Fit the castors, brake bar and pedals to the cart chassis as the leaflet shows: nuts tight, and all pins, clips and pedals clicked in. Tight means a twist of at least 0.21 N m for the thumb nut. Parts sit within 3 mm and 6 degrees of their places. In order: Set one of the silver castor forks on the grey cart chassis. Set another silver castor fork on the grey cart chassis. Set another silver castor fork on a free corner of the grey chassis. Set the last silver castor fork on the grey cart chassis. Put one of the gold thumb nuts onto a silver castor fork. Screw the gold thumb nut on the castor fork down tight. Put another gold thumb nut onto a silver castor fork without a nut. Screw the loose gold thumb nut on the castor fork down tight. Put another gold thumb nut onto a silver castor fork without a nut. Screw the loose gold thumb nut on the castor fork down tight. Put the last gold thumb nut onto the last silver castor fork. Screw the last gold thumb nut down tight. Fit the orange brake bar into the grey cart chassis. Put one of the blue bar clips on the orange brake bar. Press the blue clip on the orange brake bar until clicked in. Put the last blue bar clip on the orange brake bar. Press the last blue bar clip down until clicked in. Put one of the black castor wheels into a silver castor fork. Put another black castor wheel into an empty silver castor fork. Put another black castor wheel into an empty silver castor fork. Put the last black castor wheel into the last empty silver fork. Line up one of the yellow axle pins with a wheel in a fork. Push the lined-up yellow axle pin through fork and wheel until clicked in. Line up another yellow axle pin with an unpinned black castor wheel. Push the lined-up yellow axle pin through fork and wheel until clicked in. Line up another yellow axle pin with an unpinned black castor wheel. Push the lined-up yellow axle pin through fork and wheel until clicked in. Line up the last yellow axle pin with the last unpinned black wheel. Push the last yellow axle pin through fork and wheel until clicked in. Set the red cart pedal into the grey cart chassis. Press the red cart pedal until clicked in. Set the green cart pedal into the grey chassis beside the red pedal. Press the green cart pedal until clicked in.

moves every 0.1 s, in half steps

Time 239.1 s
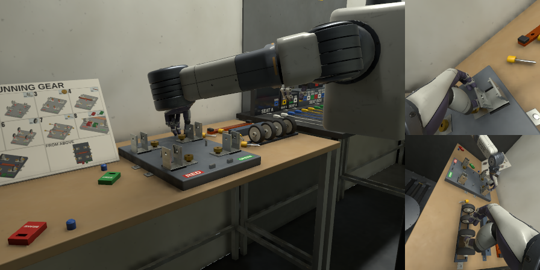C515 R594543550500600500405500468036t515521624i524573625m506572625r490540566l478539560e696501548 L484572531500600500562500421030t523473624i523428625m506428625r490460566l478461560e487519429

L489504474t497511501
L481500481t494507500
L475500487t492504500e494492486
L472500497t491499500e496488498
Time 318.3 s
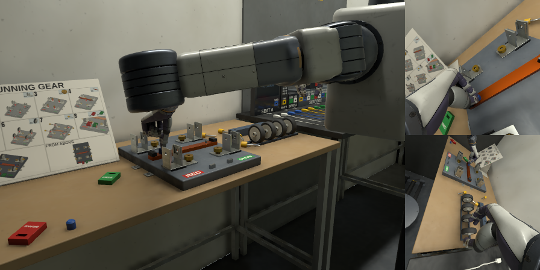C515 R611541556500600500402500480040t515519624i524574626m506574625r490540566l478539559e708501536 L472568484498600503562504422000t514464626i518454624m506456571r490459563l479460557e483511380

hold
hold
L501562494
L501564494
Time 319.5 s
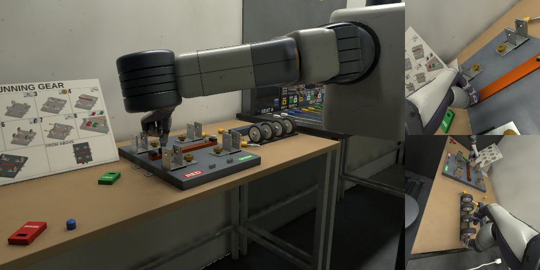C515 R610541557500600500402500480040t515519624i524574626m506574625r490540566l478539559e708501536 L472567482500600500562500422000t513463626i518454624m506456571r490459563l479460557e483511380

L497498496t501495499i499495502r500500501
Lm500500501r500500502l500501501
L497498496m500500502l500501502
Lt502493498i500502499
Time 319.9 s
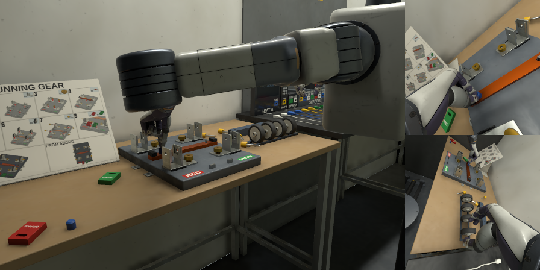C515 R610541557500600500402500480040t515519624i524574626m506574625r490540566l478539559e708501536 L472567482500600500562500422000t514461625i517449625m506456573r490460565l479461559e483511379

L498502499t502488496i501509497
Lt502490497i501507498m500500499r500500499l500500499
Lt502497499i500499500r499500500l500500499
Lt502498499i500498500m500500501l501500500
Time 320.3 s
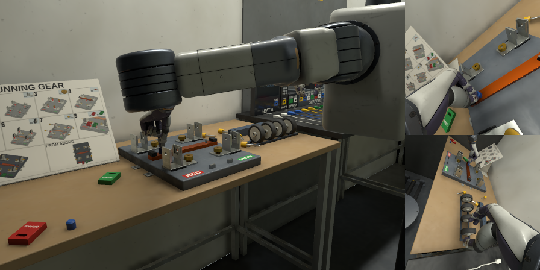C515 R610541557500600500402500480040t515519624i524574626m506574625r490540566l478539559e708501536 L471567482500600500562500422000t514461625i517451625m506456572r490460565l478461558e483511379

Lt501498499r500500501
Lt501497499
Lt501496499l500500501
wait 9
L500504500
L500508500e499496502
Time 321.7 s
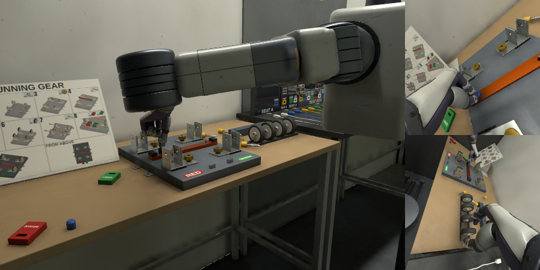C515 R610541557500600500402500480040t515519624i524574626m506574625r490540566l478539559e708501536 L471567482500600500562500422000t514462625i517451625m506456574r490460565l479461559e483511379

L500514500
L500520500t501496499i500497501
L501524498t501496499
L501528498t501496499
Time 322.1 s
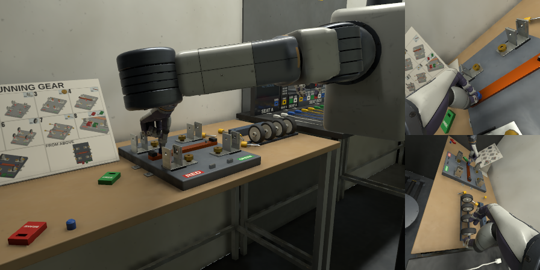C515 R610541557500600500402500480040t515519624i524574626m506574625r490540566l478539559e708501536 L471567482499600501562502421000t514463625i518452625m506456574r490460565l479461559e483510379

L501532498
L501534498t501497499i500496501
L502534496
Lt501492498i500499500
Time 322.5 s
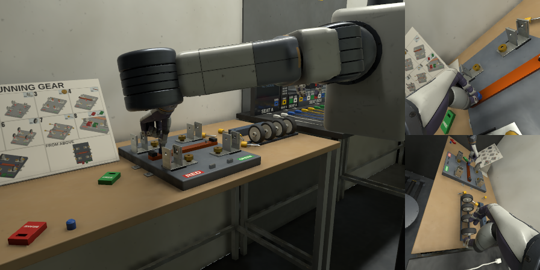C515 R610541557500600500402500480040t515519624i524574626m506574625r490540566l478539559e708501536 L471568483499600502562502422000t514464625i518453624m506456574r490460565l479461559e483511380

Lt503482494i502508496m500500498r500500499l500500499
Lt507457476i508534475m500500497r500500497l500500498
Lt506462481i506529481m500500497l501500497
L503534495t507467485i504522486m500500497r500500497
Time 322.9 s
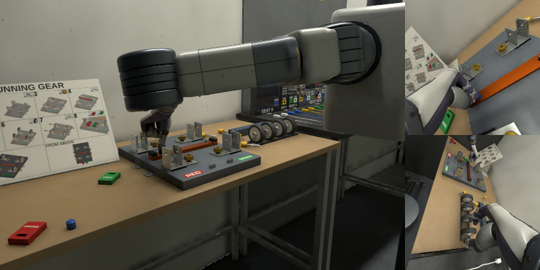C515 R610541557500600500402500480040t515519624i524574626m506574625r490540566l478539559e708501536 L472570482500600500562500422000t507451620i520470616m506456571r490460563l479461558e483511380

L499526502t509494499i499491505m500500497r500500497l501499498
L502522505t508498502i497488508r500499498
L505520503t510484493i501504497m500501498l500499499
Lt509507505i498487507
